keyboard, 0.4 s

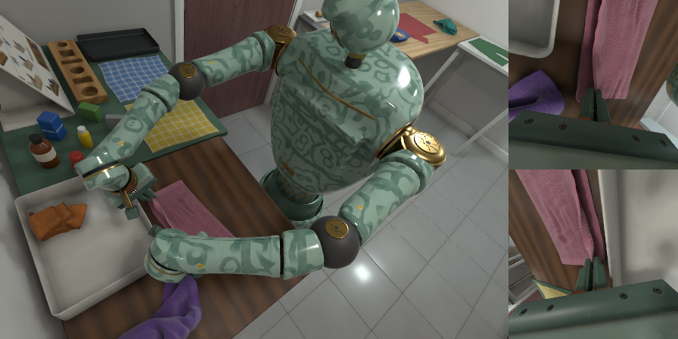R -149 680 392, 32 90 29, -68 43 -59, 4. L 15 680 232, 29 91 30, 68 -41 61, 3. Base. Camera 716, 17 78 61, 98 -21 0

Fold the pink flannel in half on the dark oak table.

R> a1 f4 x4 L> f3 x3
